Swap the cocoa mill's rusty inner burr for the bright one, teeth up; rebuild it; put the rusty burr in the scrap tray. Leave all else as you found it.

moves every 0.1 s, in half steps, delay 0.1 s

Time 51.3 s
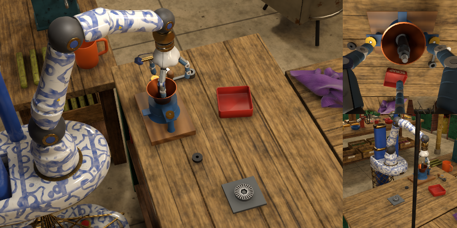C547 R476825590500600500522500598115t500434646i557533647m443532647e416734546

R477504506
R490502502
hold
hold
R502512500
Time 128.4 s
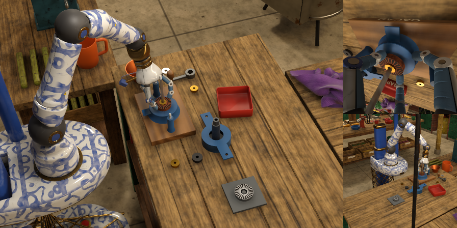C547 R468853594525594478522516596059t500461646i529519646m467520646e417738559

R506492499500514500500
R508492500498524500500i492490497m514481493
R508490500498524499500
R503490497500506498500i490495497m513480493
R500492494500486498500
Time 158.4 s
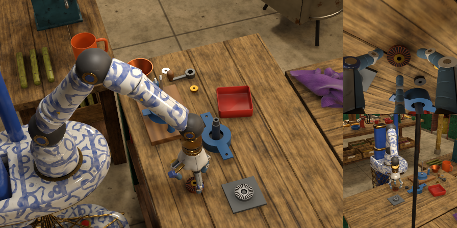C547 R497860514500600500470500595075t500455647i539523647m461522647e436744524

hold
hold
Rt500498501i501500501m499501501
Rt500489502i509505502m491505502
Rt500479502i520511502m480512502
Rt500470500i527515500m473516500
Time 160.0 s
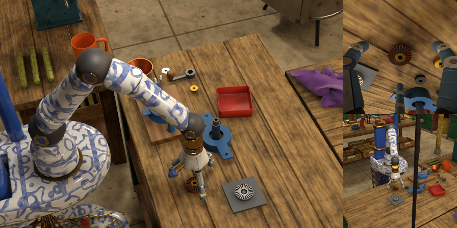C547 R497859514500600500470500595129t500429647i563536647m437537647e435744524

R502502500t500506500i490494500m509495500
R500508500t500505500i490494500m510495500
R498512500t500505500i490494500m509495500
R500512500t500506500i490494500m509494500
R500512500t500507500i490494500m510494500
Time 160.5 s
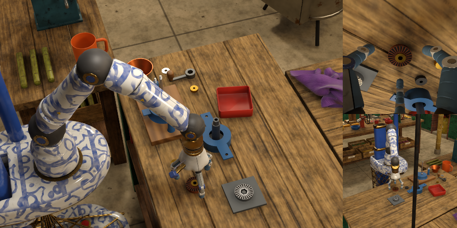C547 R497860514500600500470500595100t500438647i548528647m451529647e436744524

R500512500t500508500i490494498m510494500
R500512500t500508500i490494493m510494496
R500510500t500509500i490494489m510494491
R500506500t500508499i489494488m511494487
Rt500510495i491495493m510495490
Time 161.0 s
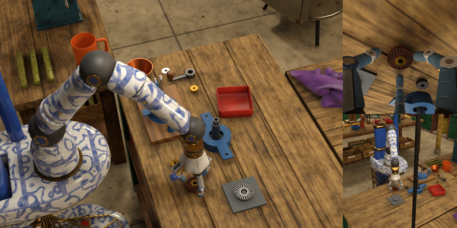C547 R497863514500600500470500595066t500451647i531518638m467519641e438745523

R500500500500500502500t500511491i497498497m505497495
Rt500512488i497499499m503498498
Rt500513490i498499499m503498499
Rt500507498i497498499m503498499
Rt500498504i494497498m506497498
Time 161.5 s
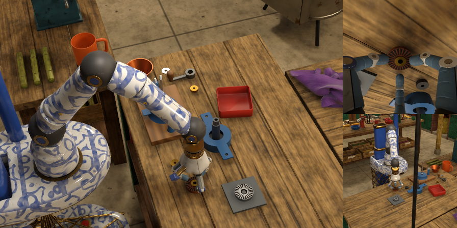C547 R497863514499600500470499595041t500470633i524514633m476514633e438746523

Rt500496502i500499500m501500500
Rt500501497i501501501
Rt500504496m498501501
R498502500500500498500t500504497
R497506503t500503499
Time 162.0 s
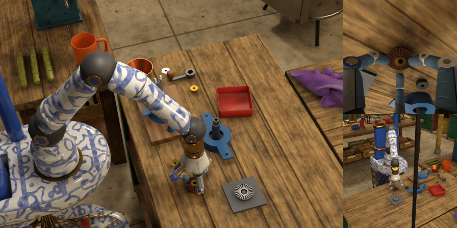C547 R497863514499600500470499595039t500471633i523513633m477513633e438746523

R499508502
R500510500
R500512500
R498512500
R500512500
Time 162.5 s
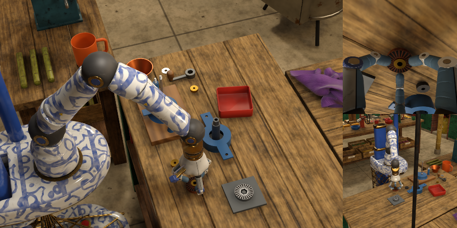C547 R497866515500600500470500595038t500473633i523514633m477514633e439746523

R500510500
hold
R500498500
hold
Ri501500500
R500500500
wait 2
Rt500505500i496498500m504498500
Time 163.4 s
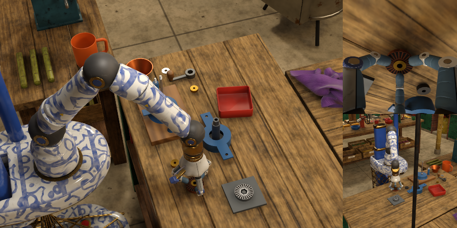C547 R497867515500600500470500595038t500473633i524514632m477513633e440747523

hold
Rt500504500i496498500m504497500
Rt500503500i496497500m504497500
Rt500503500i496497500m504497500
Rt500503500i496497500m505498500
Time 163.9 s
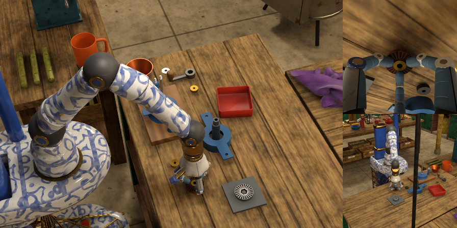C547 R497867515500600500470500595026t500479633i518510633m482510633e440747523

Rt500503500i496498500m505498500
Rt500504500i496498500m505498500
Rt500500499i499500499m501499499
Rt500501498i496498497m504498497
Rt500502497i495497496m505497496
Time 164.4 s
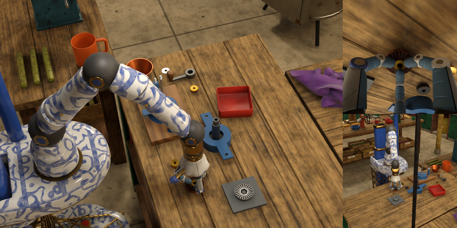C547 R497867515500600500470500595019t500481633i515508633m486508633e439747523

hold
Rt500502499m504498497
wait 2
R500490500
R502480500
R516472496500504500500
R536470489500512500500
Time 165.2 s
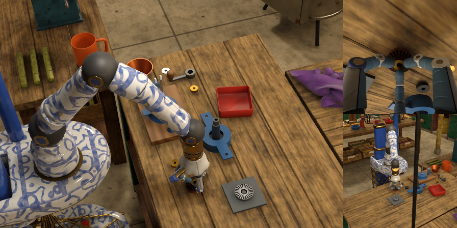C547 R497865515500600500470500595019t500481632i515508632m486508632e438746523

R565472482500524500500
R587476476500536500500
R600482473500546500500
R602486472500550498500
R598490473500544498500
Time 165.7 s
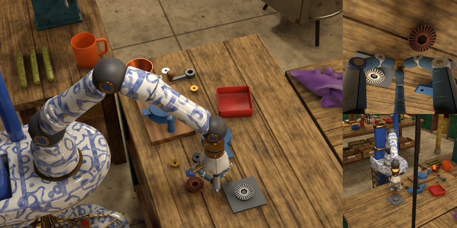C547 R515858510499600500495500600019t500481632i515508632m486508632e447753523

R589494476500534498500
R565500482500522498500
R543502489500512498500
R521500495
hold
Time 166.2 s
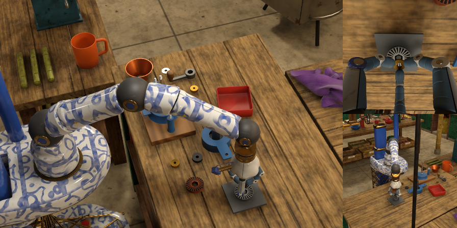C547 R535857504499600500523500597019t500481632i515508632m486508632e460770522

hold
hold
R498516500
R496532501
R496536501
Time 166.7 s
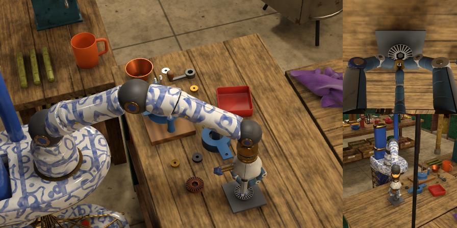C547 R536858504500600500523500597019t500481632i515508632m486508632e460771521

R498528500
R500518500
hold
hold
hold
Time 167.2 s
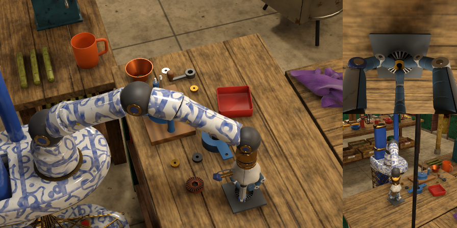C547 R535865504500600500523500597019t500481632i515508632m486508632e461773521

Rt500501499i498499499m502499499
Rt500500499i499500500m501500500
Rt500499500i501501500m499501500
Rt500498500i502501500m498501500
Rt500497500i503502500m497501500
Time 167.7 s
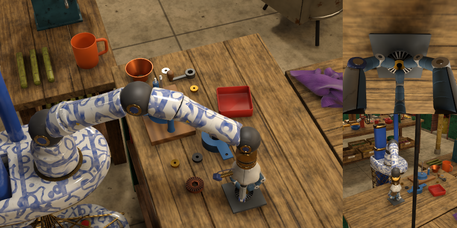C547 R535865504500600500523500597020t500480632i515508632m486508632e461773521

Rt500493500i507504500m492504500
Rt500495500m493504500
hold
Rt500499501
Rt500500501
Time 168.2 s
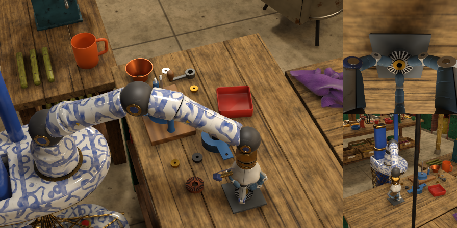C547 R535865504500600500523500597035t500474632i522512632m478512632e461773521

R500496500i500501500
R500490500
R495476503
R488458509
R483456515
R479472516
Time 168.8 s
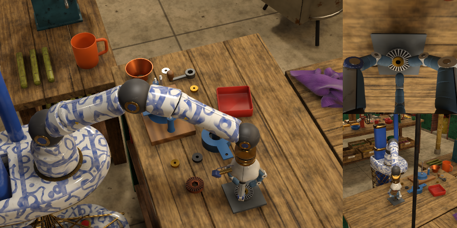C547 R534860505500600500523500597036t500474633i522513632m477513632e459769522

R483488513
hold
hold
hold
hold
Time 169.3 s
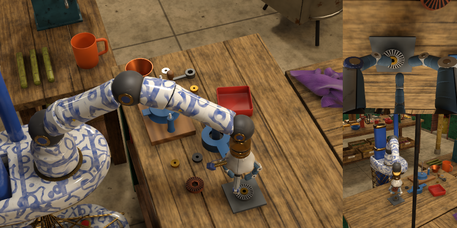C547 R531856507500600500523500597036t500474633i522513632m477513632e456764523

Ri500500501m500501501
Rt500493505i506503506m494504506
Rt500477513i521512514m479512514
Rt500462514i533519514m467519514
Rt500455508i537521508m463521508
Rt500467501i529517501m471517501
Rm484509498
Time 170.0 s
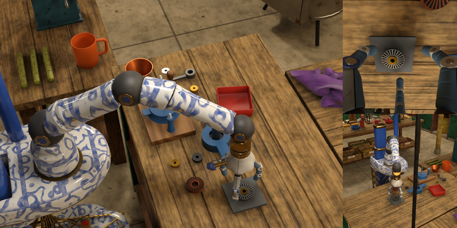C547 R531856507500600500523500597111t500435649i555531649m445532649e456765523

hold
hold
R500496500t500505499i498499499m502499499
R500490500t500511500i493496500m507496500
R500488500t500512500i490494500m510495500
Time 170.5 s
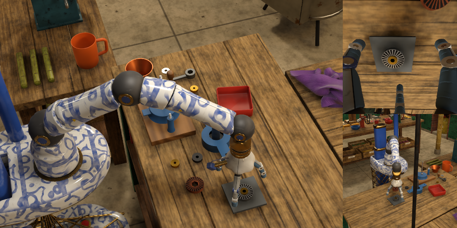C547 R531856507500600500523500597142t500422647i569540647m431539647e456764523

R500488500t500510500i491495500m510495500
R500498500i491495499m509495499
R500506500t500504499i492495499m509495499
R500512500t500504500i491495500m509494500
R500512500t500506500i490494500m511494500
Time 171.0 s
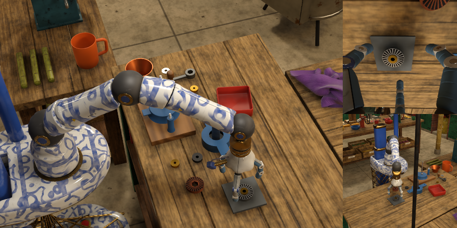C547 R531855507500600500523500597110t500435647i554531647m447531646e456764523

R500512500t500508500i490494500m511494500
R500510500t500508500i491495500m504497500
R500510500500502500500t500508500i496498500m504497500
R500510500t500508500i497498500
Rt500497500m502499500
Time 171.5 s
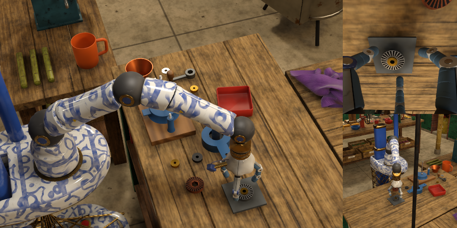C547 R531858507500600500524500597085t500447647i542525647m458524647e457765523

R500502500t500501500i492496499m507496499
Rt500502500i499500500m501500500
hold
R500502500t500505500
R498512500502500500500
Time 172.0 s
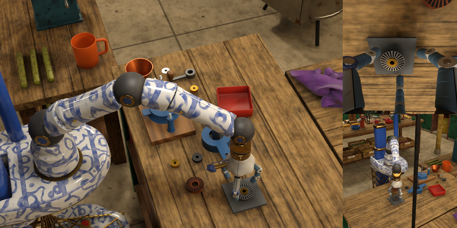C547 R531858507500600500524500597078t500450647i540523647m460523646e457766523

R499524502502498500500t500502500i498498500m502498500
R498526500t500506500i492495500m507495500
R500522500t500511500i490494500m510494500
R500512500t500512500i491495500m509495500
Rt500501500i495497500m499501500
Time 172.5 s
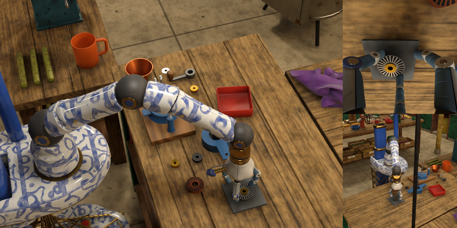C547 R531864508500600501523499597063t500459647i533519647m466520647e458767523

Rt500503499i498499499m503496499
Rt500507498i494496498m509492497
Rt500512497i489494496m515489496
Rt500512497i489494496m515489495
R500500500t500513497i492495497m514488495
Rt500513497i496498499m512486496
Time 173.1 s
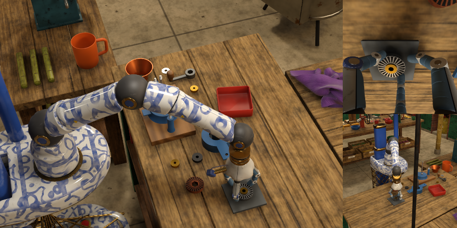C547 R531864508500600501523499597051t500461646i520512643m469522646e458767523

R500494500m511485496
R500476500
R499458502
R492448510m510484496
R483448523
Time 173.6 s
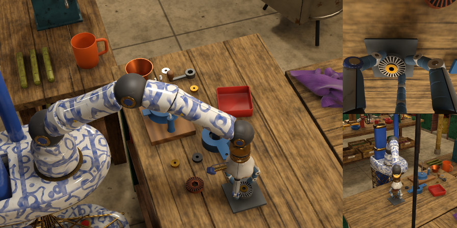C547 R531860508500600501523499597047t500461646i517510642m470523646e457766523

R472448538m510483496
R463448548
R458448554
R457450558
R455454559
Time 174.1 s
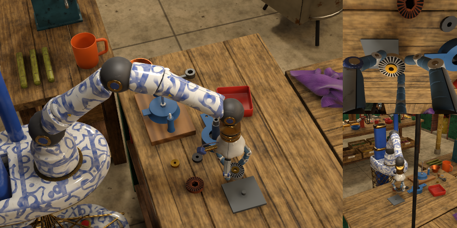C547 R523847518501600500523500597048t500461646i517510642m469522647e448754528

R453456561
R453458561m510483495
R453458561
R453458561
R454460563
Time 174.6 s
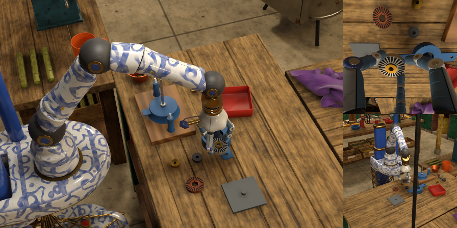C547 R511835534501600500523500597048t500461647i517510642m469521647e435743535

R454462563
R452464564
R452464564502498501500
R452464564
R452464564
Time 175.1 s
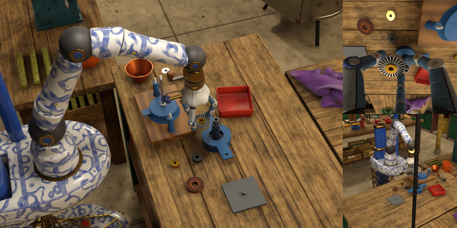C547 R499826551501600500523500597048t500461647i517510642m469521647e423736539

R452466565
R452468565m510482495
R450470564
R450470564
R450470566
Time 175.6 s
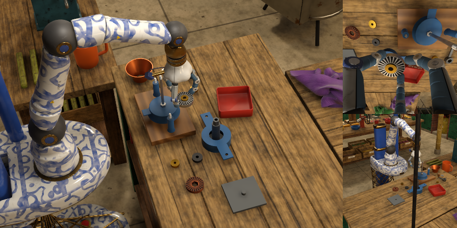C547 R486817568500600501522499597048t500461647i517510642m468521647e412733541

R451474568
R450478566
R452482564
R457488558
R465500548
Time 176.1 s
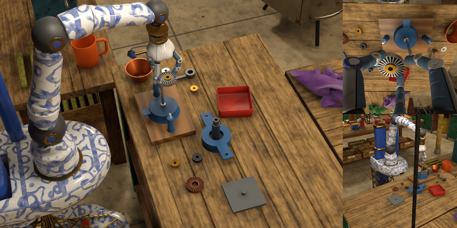C547 R473811585501600500522500597048t500461647i517510642m468520647e406731543

R474508535
R486514518
R496516507
hold
R500502500500498500500
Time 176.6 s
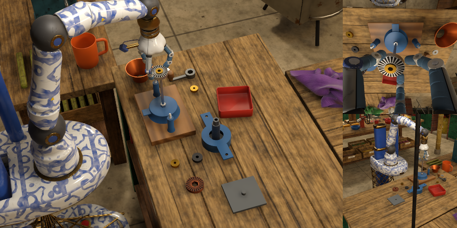C547 R468814593500600500522500597048t500461647i517510642m468520647e405731544

hold
hold
hold
R503500503498504499500
R505502505
R503506505498502499500
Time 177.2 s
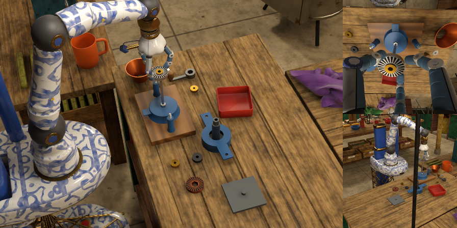C547 R468814594501600500522500597048t500461647i517510642m468520647e406731545

R500508502
R500508500
R500508498
R500508498
R500508500
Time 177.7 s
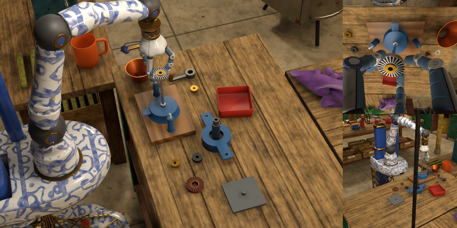C547 R468817594501600499523501597048t500461647i517510642m468520647e407732545

R500508500
R500508500
R500508500
R500508500
R500508500
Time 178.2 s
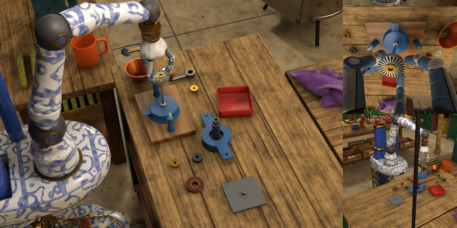C547 R468819594501600499523501597048t500461647i517510642m468520647e408732546

R500506500
R500504500
hold
hold
R500506498497500497500
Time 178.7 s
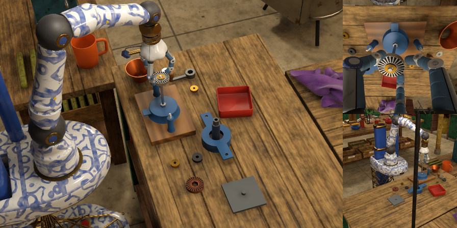C547 R468821594501600499523501597048t500461647i517510642m468520647e408732546

R498518499494500493500t500517495i496498498m515480492
R498530500492500492500t500518495i495497498m516479492
R499538502491500488500
R497550503485500483500
R495560503480502478500
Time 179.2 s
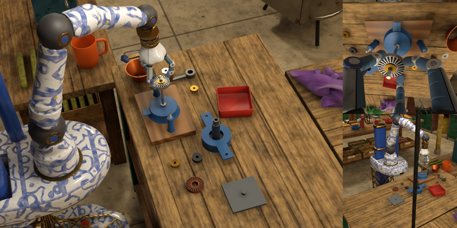C547 R468827594507600493523505597045t500461647i513508641m468520647e409733548

R497564505477502475500
R497564505477500475500
R497554503485500483500e509514543
R496544501
R498534500
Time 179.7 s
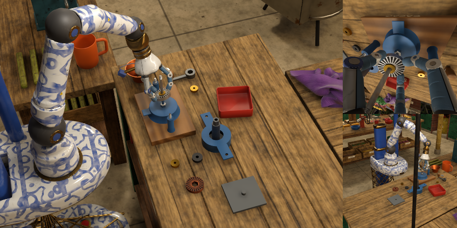C547 R468844594525594476526517595045t500461647i512507640m468520647e412736558

R498528500
R498518500
R498510500i500501500m516478492
R498508500
R500506500
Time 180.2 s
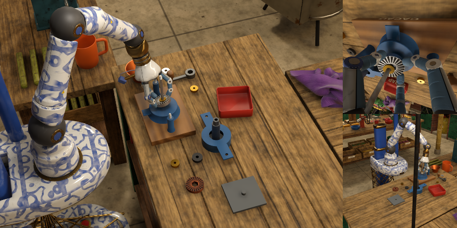C547 R468850595526594476526517595045t500461647i512507640m468520647e414738561

R500504500i500499500m515478492
R502502500
R503500497
R503500497
R501502498
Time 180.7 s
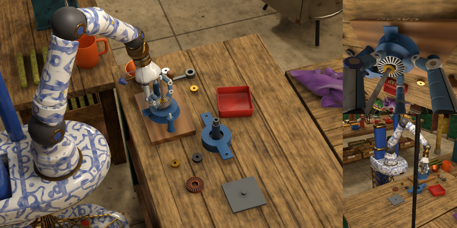C547 R468852594526594476526517595045t500461647i513507641m468520647e415738562

R501506498
R501508498
R502508500500498500500i499501500
R500506498500492500500
R497506497500488500500
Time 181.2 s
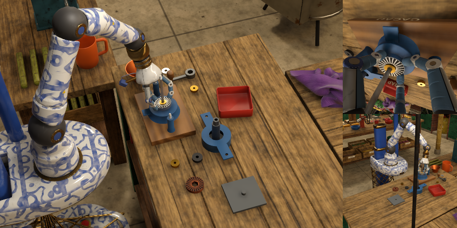C547 R468853594526594476526517595044t500461647i512507640m468520647e416739562

R500506498500496500500i502501501m516478491
R502506501498510500500
R505506503498518500500i504501503
R503506503500516500500
R502506500500504498500
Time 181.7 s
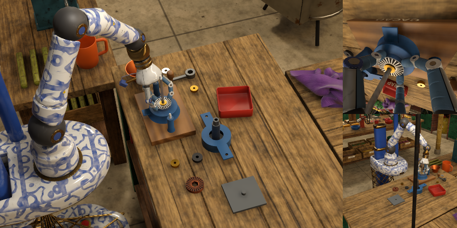C547 R468854594525594476528517595043t500461647i511506638m467519646e416739563

R500506498500490498500
R499508496500482498500i504505504
R499508496498484500500
R500508498498496500500
R502508500498510500500i507503505m518479491
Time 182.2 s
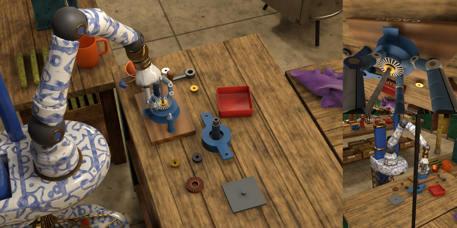C547 R468854594527594478522517596043t500461647i509507638m466519646e416739562

R504508501500518498500
R504508501500516498500
R502508500500504500500
R500508498498492500500
R500508498498490499500
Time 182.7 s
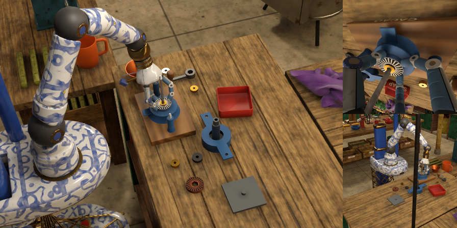C547 R468854594524594475530517594043t500461647i510505638m467519646e416739563

hold
Ri508505506
R501508498500500500500
hold
hold
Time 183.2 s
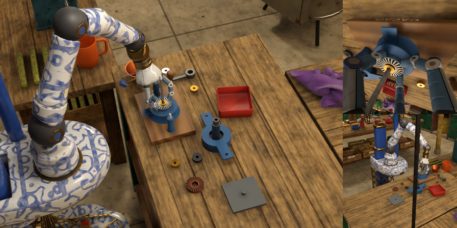C547 R468854594526594476526517595043t500461647i510506638m466519646e416739563

hold
hold
Rt500512497i505503504m514489495
Rt500503499i501501501m503497499
R501506498t500499500i501500500m499500500
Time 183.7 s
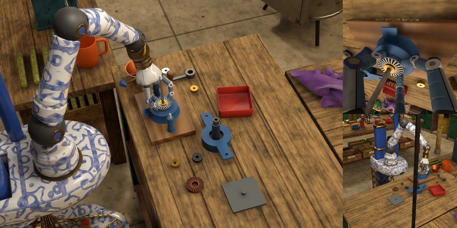C547 R468854594525594477526517595043t500461647i510506638m467519646e416739563

R501504498t500499500i502501501m498500500
R501498498t500498500i503502501m498500500
R501492498t500498500i504502501m498500500
R500482500t500493500i513507505m494502500
R498474500t500492500i523513507m492504500
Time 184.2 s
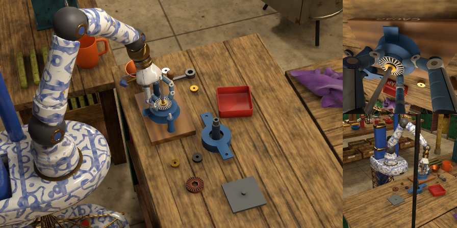C547 R468853594526594476526517595050t500457647i513508638m464521646e416739562

R500482500t500496500i522513507m495503500
Rt500501500i516509504m500501500
R500500500t500503500i509505502m502499500
hold
R500496500
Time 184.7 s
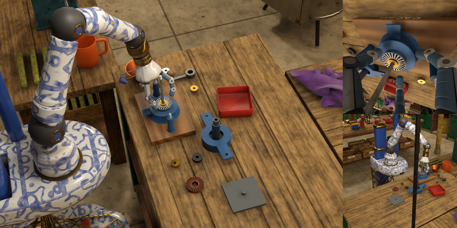C547 R468850594526594476526517595076t500453647i538522646m459523647e414738561

R500480500
R500460500t500503500i498499500m502499500
R500436498502500501500t500508500i493496500m507496500
R503416497503500503500t500512500i490494500m510494500
R507402494503500505500t500512500i490494500m510494500
